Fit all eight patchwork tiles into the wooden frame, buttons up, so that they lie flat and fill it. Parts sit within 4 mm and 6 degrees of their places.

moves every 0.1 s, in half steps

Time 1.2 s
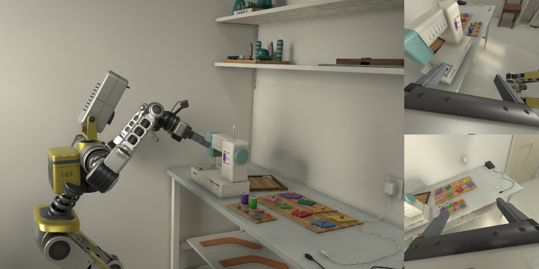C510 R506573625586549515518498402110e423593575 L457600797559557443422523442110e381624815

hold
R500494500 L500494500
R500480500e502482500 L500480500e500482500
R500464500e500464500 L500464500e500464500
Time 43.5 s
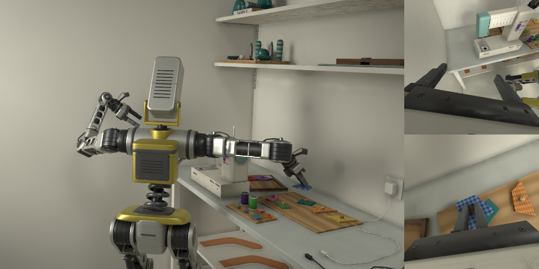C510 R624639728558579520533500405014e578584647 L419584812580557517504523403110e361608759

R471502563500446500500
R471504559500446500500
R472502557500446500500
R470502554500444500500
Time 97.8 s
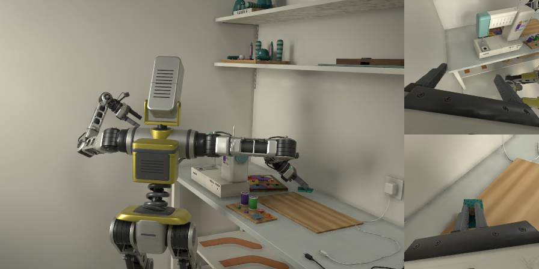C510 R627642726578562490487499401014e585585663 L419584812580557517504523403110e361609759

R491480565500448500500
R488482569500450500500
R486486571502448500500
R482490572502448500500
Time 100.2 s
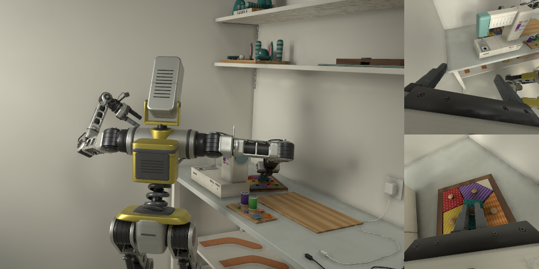C510 R587650798492561579599500510014e589592687 L419584812580557517504523403110e361609759

R500516500
R500514500
R500512500
R500510500
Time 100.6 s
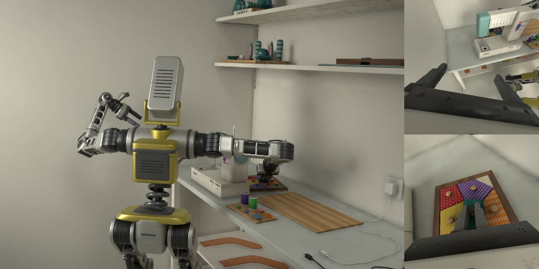C510 R587653798492562578599499510014e589593688 L419584812580557517504523403110e361609759

R500510500
R500508500
R500506500
R500506500
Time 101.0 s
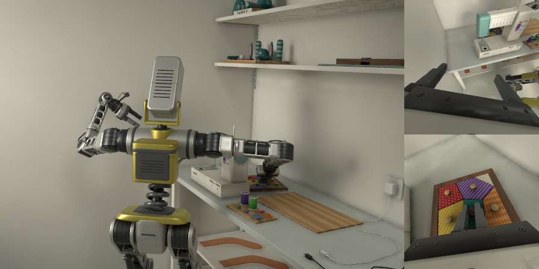C510 R587654798492562578599499510014e589594688 L419584812580557517504523403110e361609759

hold
R500504500
hold
hold
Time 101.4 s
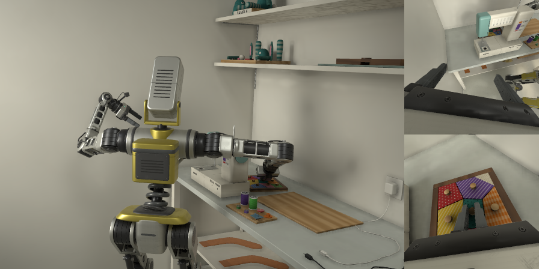C510 R587655798492562578599500510014e589594689 L419584812580557517504523403110e361609759

R500502500500500500516
hold
R500502500
hold
R500500500
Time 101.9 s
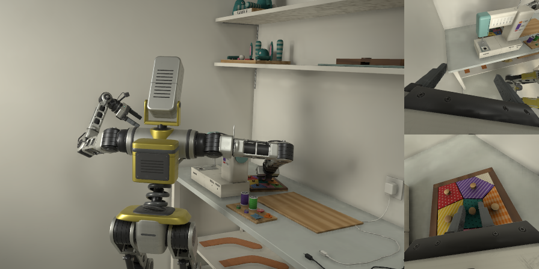C510 R586655798492562578599500510030e589594689 L419584812580557517504523403110e361609759

R500496500
R500490500
R500480498
R503472492500500500507
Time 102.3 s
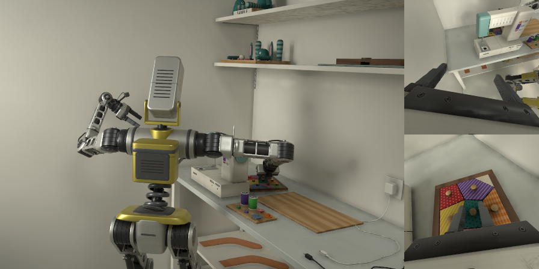C510 R586652798492562578599499510030e589593688 L419584812580557517504523403110e361609759

R508464483
R518456476502498500509
R530446460
R540440445502500500509
